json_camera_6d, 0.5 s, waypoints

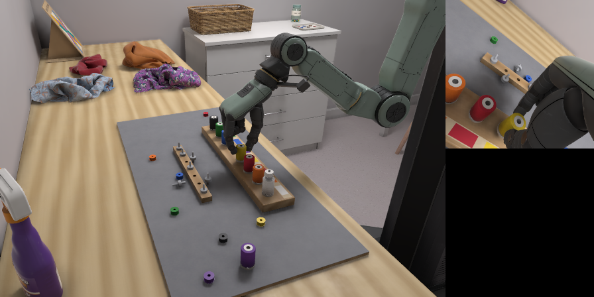R 46 -6 918, -1 88 48, -93 16 -32, 10, tips 20 36 149, 21 76 150, 8 54 75, -14 51 67. Camera 512, 0 -88 -48
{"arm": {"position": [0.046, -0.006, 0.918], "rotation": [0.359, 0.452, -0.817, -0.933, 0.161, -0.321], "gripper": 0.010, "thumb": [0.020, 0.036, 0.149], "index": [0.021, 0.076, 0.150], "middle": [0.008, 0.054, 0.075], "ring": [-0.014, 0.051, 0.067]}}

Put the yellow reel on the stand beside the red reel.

{"arm": {"position": [0.045, -0.002, 0.920], "rotation": [0.358, 0.452, -0.817, -0.933, 0.160, -0.321], "gripper": 0.013, "thumb": [0.020, 0.033, 0.149], "index": [0.021, 0.079, 0.150], "middle": [0.008, 0.054, 0.076], "ring": [-0.014, 0.051, 0.067]}}
